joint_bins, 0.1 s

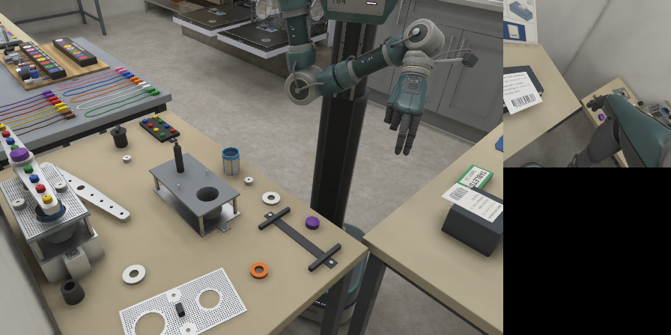R joints 7 -11 -81 114 -35 -115 63, 237 203 983, 0 0 -100, 100 0 0, 96, tips 15 -12 123, 24 105 124, 6 106 125, -10 40 66, -21 39 60. Torso joints 835. Base. Camera 1062 176 1458, -73 -33 -60, -40 91 -1

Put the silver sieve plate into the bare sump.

130 130 134 131 130 128 125 255 128 132 129 128 121 129 128 124 128 128 128 128 128 128 128 128 128 128 128
